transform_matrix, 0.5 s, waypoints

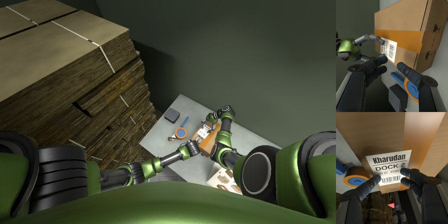R 446 -320 147, -43 24 -87, -65 -75 13, 40, tips 0 -32 146, 12 25 147, -12 25 147. L 344 -232 190, 61 -53 -59, -44 39 -81, 19, tips 0 19 145, 12 -17 146, -12 -17 147. Base. Head 0 60. Camera 99 -1 1038, 50 0 -87, 0 -100 0
right matrix: 0.619 -0.654 -0.435 0.446 -0.624 -0.746 0.235 -0.320 -0.478 0.126 -0.869 0.147; gripper: 0.040; thumb: 0.000 -0.032 0.146; index: 0.012 0.025 0.147; middle: -0.012 0.025 0.147
left matrix: -0.659 -0.441 0.609 0.344 -0.752 0.389 -0.532 -0.232 -0.002 -0.809 -0.588 0.190; gripper: 0.019; thumb: 0.000 0.019 0.145; index: 0.012 -0.017 0.146; middle: -0.012 -0.017 0.147
base: 0.000 0.000 0.000
head: 0.002 1.045

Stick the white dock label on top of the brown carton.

right matrix: 0.616 -0.654 -0.439 0.439 -0.624 -0.745 0.236 -0.316 -0.482 0.129 -0.867 0.145; gripper: 0.033; thumb: 0.000 -0.024 0.145; index: 0.012 0.026 0.147; middle: -0.012 0.026 0.147
left matrix: -0.659 -0.441 0.609 0.343 -0.752 0.390 -0.532 -0.232 -0.003 -0.809 -0.588 0.190; gripper: 0.020; middle: -0.012 -0.018 0.147
